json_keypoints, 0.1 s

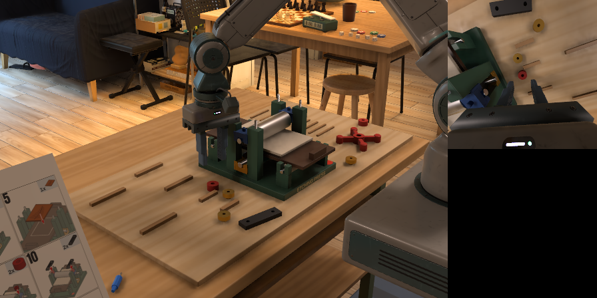R 526 154 92, 0 0 -100, 26 96 0, 36. Base. Camera -227 935 615, 61 -67 -42, -74 -67 -2
{"arm": {"points": [526.2, 154.0, 211.5, 518.8, 126.8, 91.6, 533.4, 180.6, 91.4]}, "base": [0.0, 0.0, 0.000]}

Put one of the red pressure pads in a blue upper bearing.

{"arm": {"points": [525.7, 153.8, 185.6, 518.9, 126.8, 65.6, 533.4, 180.6, 65.6]}}
